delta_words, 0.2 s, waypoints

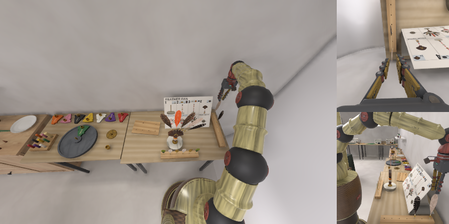R 446 672 672, 0 100 0, -100 0 -2, 22. Base. Camera 939, 0 79 61, 100 0 0

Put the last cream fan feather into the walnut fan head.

R down 40 B500501500
